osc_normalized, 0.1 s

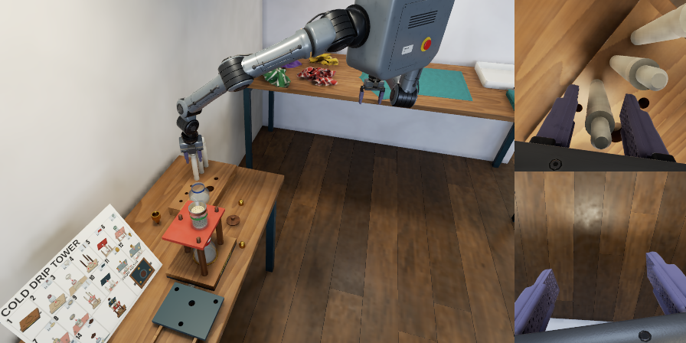R 329 -380 910, 0 0 -100, 58 82 0, 94. L 416 638 879, 19 -8 -98, -36 -93 0, 46. Base. Camera -756 1049 1763, 66 -42 -62, -54 -84 -1

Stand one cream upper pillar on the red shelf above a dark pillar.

[0.000, 0.000, 0.000, 0.000, 0.000, 0.000, -1.00, 0.000, -0.002, -0.005, -0.005, -0.013, -0.001, 0.77, 0.000, 0.000, 0.000]
